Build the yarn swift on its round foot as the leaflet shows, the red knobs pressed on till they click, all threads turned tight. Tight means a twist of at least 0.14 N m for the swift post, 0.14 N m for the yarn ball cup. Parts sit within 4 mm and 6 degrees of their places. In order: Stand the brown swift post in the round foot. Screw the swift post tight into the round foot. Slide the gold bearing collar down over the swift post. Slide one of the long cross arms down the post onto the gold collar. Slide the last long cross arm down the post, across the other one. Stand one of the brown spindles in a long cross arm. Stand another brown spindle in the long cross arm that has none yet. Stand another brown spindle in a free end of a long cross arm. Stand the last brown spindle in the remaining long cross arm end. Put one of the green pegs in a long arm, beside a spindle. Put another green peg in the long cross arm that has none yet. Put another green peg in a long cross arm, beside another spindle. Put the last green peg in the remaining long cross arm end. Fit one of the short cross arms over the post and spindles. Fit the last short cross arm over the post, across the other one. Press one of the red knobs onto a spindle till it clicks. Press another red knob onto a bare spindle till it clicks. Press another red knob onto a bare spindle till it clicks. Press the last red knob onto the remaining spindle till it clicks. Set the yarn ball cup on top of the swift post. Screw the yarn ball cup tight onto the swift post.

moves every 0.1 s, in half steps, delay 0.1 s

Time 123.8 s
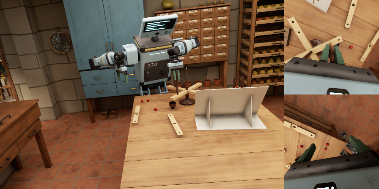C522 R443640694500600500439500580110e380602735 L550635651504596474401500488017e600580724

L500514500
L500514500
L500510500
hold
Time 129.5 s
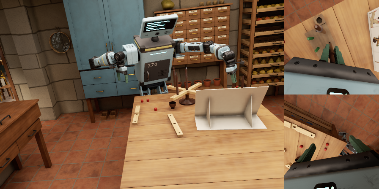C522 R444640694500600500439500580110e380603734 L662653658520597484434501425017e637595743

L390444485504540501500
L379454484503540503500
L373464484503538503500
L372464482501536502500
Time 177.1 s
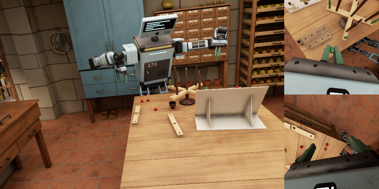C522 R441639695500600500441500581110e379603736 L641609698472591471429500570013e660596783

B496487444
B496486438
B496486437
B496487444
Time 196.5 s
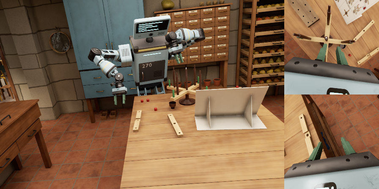C522 R437669643498580439406519527060e389580713 L563609677526591467422499437030e614567736

R443482511500516471500e442512566
R451484512497516467500e445518569
R462488515497514465500e447534569
R474488515496512460500e451540572
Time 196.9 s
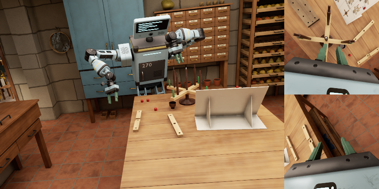C522 R425665645509578438416540538060e376583727 L563609676526591467422499437030e614566736

R487490516493512456500e457552571
R499496514493510454500e466566567
R507504516492506460500e470576559
R503534523493496476500e481584553
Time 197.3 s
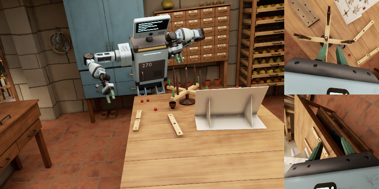C522 R423662648528569433437566541060e367594742 L563609677526591467422499437030e614566736

R504568531493486493500e492594547
R516586534494480501500e500600539
R526582522494480509500e514606523
R510574502498488522500e522604513
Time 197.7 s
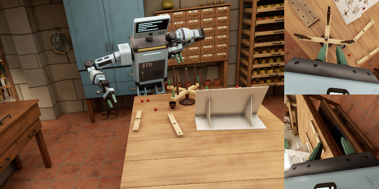C522 R425676654539563433438571532060e365614752 L563609677526591467422499437030e614566736

R489552475498498532500e533598500
R479544463501504537500e541594490
R484536460505508536500e549588477
R493530462507508534500e557582469
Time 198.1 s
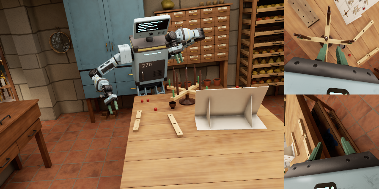C522 R422688649524570433422555530060e371636753 L563609677526591467422499437030e614566736

R504520462508506532500e563576462
R515514464508506530500e568568457
R523506468511506529500e573558452
R531496469511506527500e576546448
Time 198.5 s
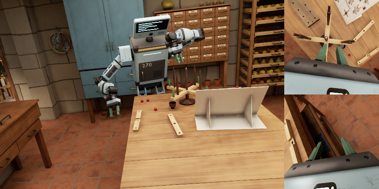C522 R424692641503577437413533537060e385652745 L563609676526591467422499437030e614566736

R540488473511504525500e577536444
R556482475510498522500e575526444
R575476472507490518500e572516445
R591472474504484513500e568508446
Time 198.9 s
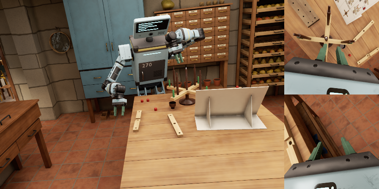C522 R434689635489581443409515539060e401660733 L563609676526591467422499437030e614566736

R599468475500478510500e561500451
R597466477498476508500e556496456
R589466481498478508500e553492462
R578468485498482508500e546490466
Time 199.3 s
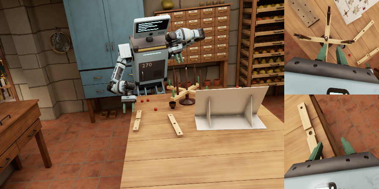C522 R455682629492581442403507524060e415661722 L563609676526591467422499437030e614566736

R568468487496484507500e539488469
R557470491496484507500e533490476
R546474493499488506500
R538480495499490504500
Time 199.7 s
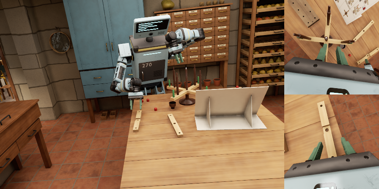C522 R469676627494579439401502511060e424658715 L563609676526591467422499437030e614566736

R525486497
R515492499500496502500
hold
hold
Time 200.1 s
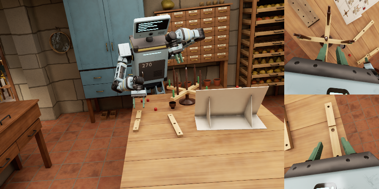C522 R474673626495579439400500507060e428657713 L563609676526591467422499437030e614566736

hold
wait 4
R500516500
R500530500
R498536500498500498500
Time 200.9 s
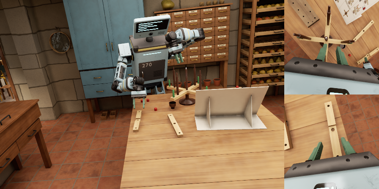C522 R474676626495579439400500507060e427657713 L563609677526591467422499437030e614566736

R498532500
R500522502
hold
hold
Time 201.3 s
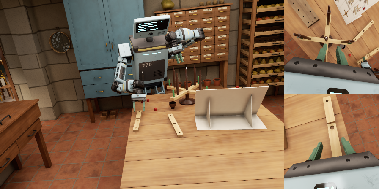C522 R473681626496579438400501507060e427659715 L563609676526591467422499437030e614566736

hold
R494508491
R487518481498502500500
R484528478
R490536480
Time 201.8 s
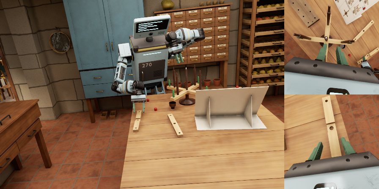C522 R472683624496578438400501508060e427659715 L563609677526591467422499437030e614566736

R495536485
R498530489
R499518494
hold
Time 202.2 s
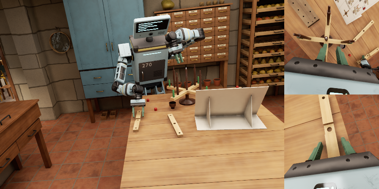C522 R471690621496578438400501508060e427659715 L563609676526591467422499437030e614566736

hold
R500500502500502500460
R500500502500502500460
R500500500500500500460
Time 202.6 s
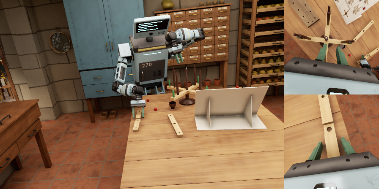C522 R471691621495578438400501509055e428660715 L563609677526591467422499437030e614566736

R500500498500500500460
hold
R500500500
R500496500
R498480500
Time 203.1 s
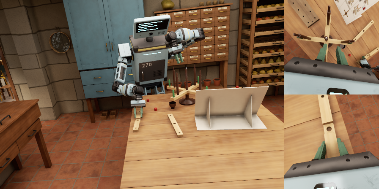C522 R471691621495578438400501509036e428660715 L563609677526591467422499437030e614566736

R498460500e501494494
R500444500e500490490
R502436500e499486484
R500440498
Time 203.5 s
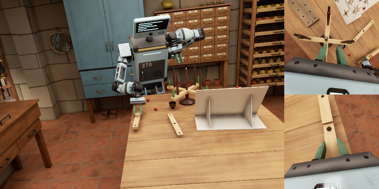C522 R471684621495578438400501509035e428658714 L563609676526591467422499437030e614566736

R500452500
R500472500
hold
hold
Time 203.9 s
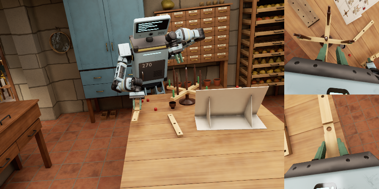C522 R471674621495578438400501509035e427655711 L563609676526591467422499437030e614566736

hold
R500472500
R500442500
R500408498498500500500
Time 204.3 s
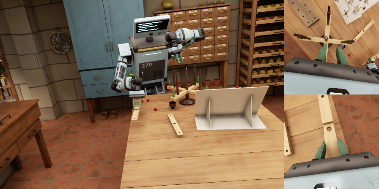C522 R471669621495578438400501509035e428655710 L563609676526591467422499437030e614566736

R500386498
R498372498e516446460
R500370498e520440459
R502372498e521434457
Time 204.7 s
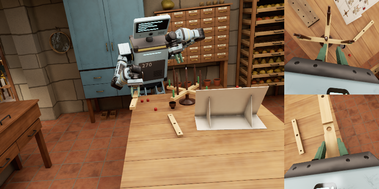C522 R471645620496578438400501509035e429645703 L563609676526591467422499437030e614566736

R500380502e520434461
R500400502
R502428502
R500464500
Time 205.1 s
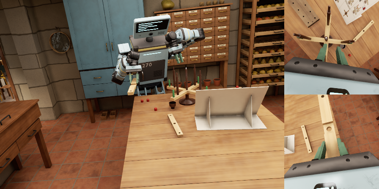C522 R471621621496578438400501508035e433632695 L563609677526591467422499437030e614566736

hold
hold
hold
hold
B500500508
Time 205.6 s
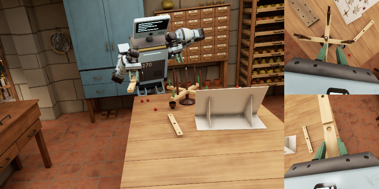C522 R471619621496578438400501508035e434629694 L563609676526591467422499437030e614566736

B500499523
B500499539
B500499552
B499499562
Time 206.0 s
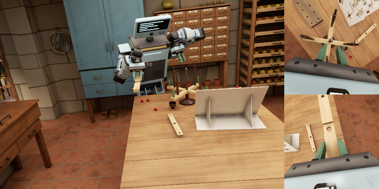C522 R482619619500578437400501502035e440629690 L570609680528591469427499432030e617566743

B499498568
B499498569
B500498565
B500499558
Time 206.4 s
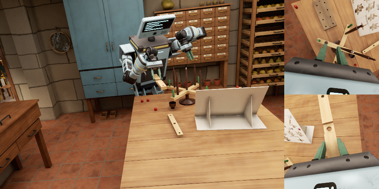C522 R517618618512578438402501482035e462629679 L592609696533591475441499419030e625566767

B500499548
B500499534
B500500519
hold
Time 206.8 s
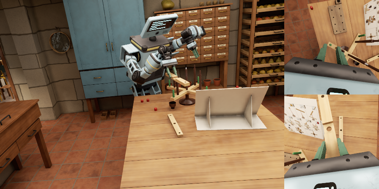C522 R543618622521578441405501468035e480629674 L605609710537591480454499411030e628566785

hold
hold
hold
hold
